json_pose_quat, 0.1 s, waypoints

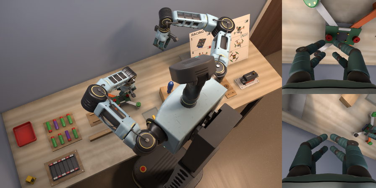R 423 -281 270, 0 0 -100, -11 99 0, 5, tips 19 -11 131, 19 10 131, -19 10 131, -19 -11 131. L 436 -11 82, 15 -5 -99, 32 95 0, 18, tips 19 17 131, 19 -17 131, -19 -17 131, -19 17 131. Base. Camera -140 521 1477, 31 -36 -88, -72 -69 3
{"right": {"position": [0.423, -0.281, 0.270], "rotation": [0.001, -0.054, 0.999, 0.000], "gripper": 0.005, "thumb": [0.019, -0.011, 0.131], "index": [0.019, 0.010, 0.131], "middle": [-0.019, 0.010, 0.131], "ring": [-0.019, -0.011, 0.131]}, "left": {"position": [0.436, -0.011, 0.082], "rotation": [0.081, 0.160, 0.984, -0.013], "gripper": 0.018, "thumb": [0.019, 0.017, 0.131], "index": [0.019, -0.017, 0.131], "middle": [-0.019, -0.017, 0.131], "ring": [-0.019, 0.017, 0.131]}, "base": [0.000, 0.000, 0.000]}

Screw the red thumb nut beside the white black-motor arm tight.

{"right": {"position": [0.423, -0.280, 0.270], "gripper": 0.006, "index": [0.019, 0.011, 0.131], "middle": [-0.019, 0.010, 0.132], "ring": [-0.019, -0.010, 0.132]}, "left": {"position": [0.424, -0.012, 0.096], "rotation": [0.042, 0.342, 0.939, -0.013], "gripper": 0.019, "thumb": [0.019, 0.016, 0.131], "index": [0.019, -0.018, 0.131], "middle": [-0.019, -0.018, 0.131], "ring": [-0.019, 0.018, 0.131]}}
